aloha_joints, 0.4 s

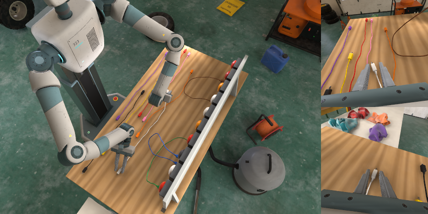R joints 64 37 -114 102 -141 101 -21, 512 -382 22, 17 -69 -71, -97 -24 0, 32. L joints 70 14 -118 90 -109 103 5, 483 216 39, -10 70 -71, 99 14 0, 32. Torso joints 876. Base. Camera 911 -521 1446, -26 38 -89, 85 53 -2
[1.219, 0.246, -2.067, 1.571, -1.908, 1.802, 0.091, 0.25, 1.110, 0.643, -1.991, 1.779, -2.462, 1.755, -0.359, 0.25, 0.876, 0.000, 0.000, 0.000]

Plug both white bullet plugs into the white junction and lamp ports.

[1.184, 0.245, -2.072, 1.519, -1.918, 1.774, 0.088, 0.25, 1.103, 0.641, -1.993, 1.768, -2.466, 1.745, -0.361, 0.25, 0.876, 0.000, 0.000, 0.000]
